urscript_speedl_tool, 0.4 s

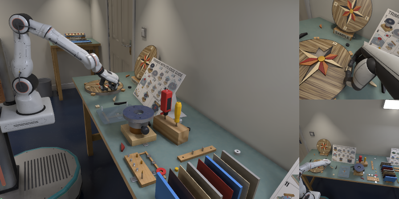R -262 589 1431, -12 97 23, 91 1 42, 6, tips 24 46 155, 25 83 157, 9 63 94, -14 59 84, -31 58 76. Base. Camera 1434, 2 41 91, 100 -4 0

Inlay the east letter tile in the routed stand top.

speedl(in_tool([0.000, -0.002, 0.014, -0.23, -0.21, -0.06]), a=5)
rq_move(255)
set_thumb([0.000, 0.000, 0.000])
set_index([0.000, 0.000, 0.000])
set_middle([0.000, 0.000, 0.000])
set_ring([0.000, 0.000, 0.000])
set_little([0.000, 0.000, 0.000])
set_base([0.000, 0.000, 0.000])
